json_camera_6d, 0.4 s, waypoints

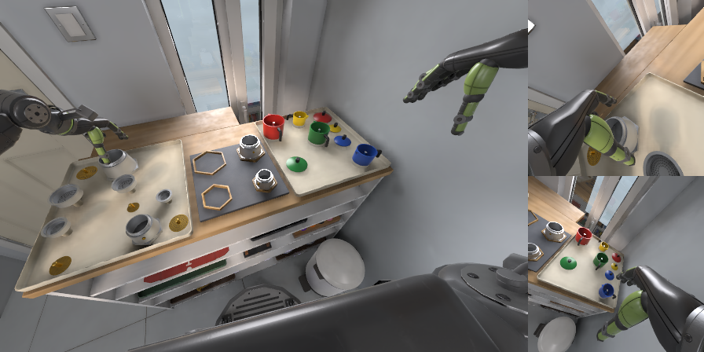R 335 -129 350, 0 64 77, -20 -75 62, 96, tips 15 -12 123, 21 106 124, 4 106 125, -13 107 122, -28 104 102. L -478 -91 566, 1 62 78, 10 78 -62, 96, tips 15 13 123, 23 -104 125, 6 -106 126, -10 -40 66, -21 -39 60. Base. Camera 501, 0 -64 -77
{"right": {"position": [0.335, -0.129, 0.350], "rotation": [-0.979, 0.156, -0.131, -0.204, -0.754, 0.624], "gripper": 0.096, "thumb": [0.015, -0.012, 0.123], "index": [0.021, 0.106, 0.124], "middle": [0.004, 0.106, 0.125], "ring": [-0.013, 0.107, 0.122], "little": [-0.028, 0.104, 0.102]}, "left": {"position": [-0.478, -0.091, 0.566], "rotation": [0.995, -0.089, 0.053, 0.103, 0.776, -0.623], "gripper": 0.096, "thumb": [0.015, 0.013, 0.123], "index": [0.023, -0.104, 0.125], "middle": [0.006, -0.106, 0.126], "ring": [-0.010, -0.040, 0.066], "little": [-0.021, -0.039, 0.060]}, "base": [0.000, 0.000, 0.000]}

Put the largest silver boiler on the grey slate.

{"right": {"position": [0.335, -0.129, 0.350], "rotation": [-0.979, 0.156, -0.131, -0.204, -0.754, 0.624], "gripper": 0.096, "thumb": [0.015, -0.012, 0.123], "index": [0.021, 0.106, 0.124], "middle": [0.004, 0.106, 0.125], "ring": [-0.013, 0.107, 0.122], "little": [-0.028, 0.104, 0.102]}, "left": {"position": [-0.532, -0.087, 0.583], "rotation": [0.979, -0.160, 0.124, 0.203, 0.768, -0.608], "gripper": 0.096, "thumb": [0.015, 0.013, 0.123], "index": [0.024, -0.106, 0.125], "middle": [0.006, -0.107, 0.125], "ring": [-0.010, -0.041, 0.066], "little": [-0.021, -0.039, 0.060]}, "base": [0.000, 0.000, 0.000]}
